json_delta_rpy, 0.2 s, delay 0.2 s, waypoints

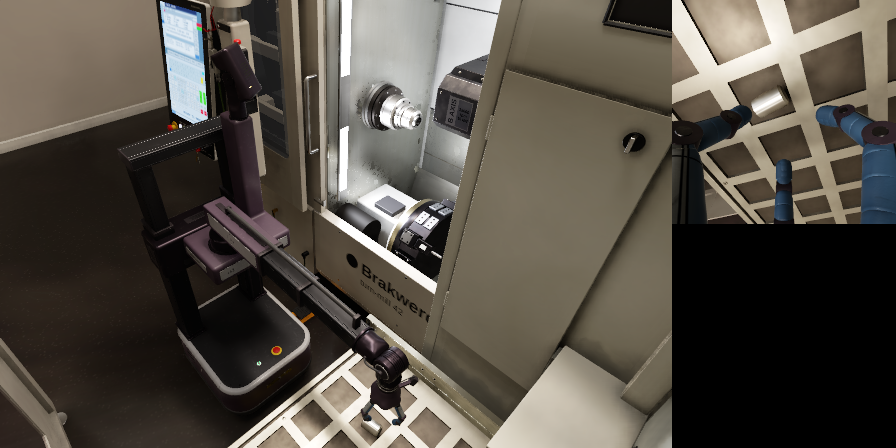R 870 -8 137, -1 -2 -100, 64 -76 1, 70, tips 0 -43 147, 37 22 146, -37 21 146. Camera 1235 -539 1363, -57 53 -63, 68 74 1

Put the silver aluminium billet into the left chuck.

{"arm": {"position": {"x": 0.2, "y": -0.1, "z": -48.1}, "thumb": {"thumb_x": 0.0, "thumb_y": -0.1, "thumb_z": 0.0}, "index": {"index_x": 0.1, "index_y": 0.2, "index_z": 0.0}, "middle": {"middle_x": -0.1, "middle_y": 0.1, "middle_z": -0.1}}}
